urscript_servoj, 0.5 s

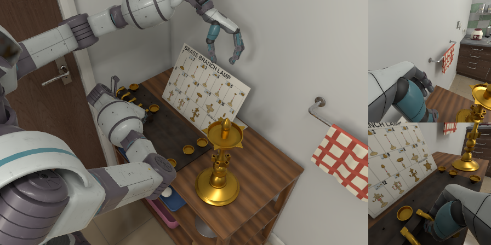R joints 57 -7 -84 82 5 -108 160, 575 283 53, 44 31 -85, 34 -93 -16, 0, tips 24 51 151, 25 64 153, 9 56 79. L joints 86 30 -55 82 92 -74 9, 772 -1 445, -31 -32 -90, -72 70 0, 42, tips 22 -27 153, 34 -90 155, 9 -89 154. Torso joints 538. Base. Camera 61 -608 1117, 44 51 -74, 76 -65 0
servoj([0.9939, -0.1157, -1.4592, 1.4355, 0.0842, -1.8799, 2.7977]) # right
rq_move(255) # right
set_thumb([0.024, 0.051, 0.151]) # right
set_index([0.025, 0.064, 0.153]) # right
set_middle([0.009, 0.056, 0.079]) # right
servoj([1.5062, 0.5181, -0.9671, 1.4264, 1.6074, -1.2853, 0.1623]) # left
rq_move(164) # left
set_thumb([0.022, -0.027, 0.153]) # left
set_index([0.034, -0.090, 0.155]) # left
set_middle([0.009, -0.089, 0.154]) # left
set_torso([0.538])
set_base([0.000, 0.000, 0.0000])

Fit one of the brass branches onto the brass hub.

servoj([0.9951, -0.1145, -1.4556, 1.4520, 0.0835, -1.8961, 2.7945]) # right
set_thumb([0.025, 0.073, 0.142]) # right
set_index([0.030, 0.041, 0.142]) # right
servoj([1.5058, 0.5186, -0.9672, 1.4284, 1.6071, -1.2852, 0.1638]) # left
rq_move(165) # left
set_thumb([0.022, -0.026, 0.153]) # left
set_index([0.034, -0.090, 0.154]) # left
set_middle([0.009, -0.090, 0.154]) # left
set_base([0.000, 0.000, 0.0001])
